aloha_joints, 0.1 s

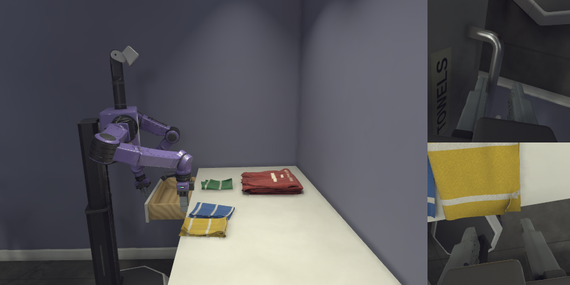R joints 93 105 63 131 -82 -86 69, 310 -403 923, -1 0 -100, -26 -97 0, 50. L joints 71 -7 -12 125 -35 83 -113, 144 286 717, 26 -7 -96, -93 26 -27, 27. Torso joints 843. Base. Camera 171 -1565 1456, 23 95 -21, 97 -24 -3
[1.235, -0.114, -0.214, 2.174, -0.609, 1.446, -1.965, 0.29, 1.617, 1.834, 1.096, 2.294, -1.436, -1.504, 1.211, 0.54, 0.843, 0.000, 0.000, 0.000]

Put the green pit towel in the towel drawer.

[1.443, -0.135, -0.194, 2.342, -0.554, 1.231, -1.895, 0.29, 1.617, 1.832, 1.095, 2.291, -1.436, -1.502, 1.209, 0.54, 0.843, 0.000, 0.000, 0.000]
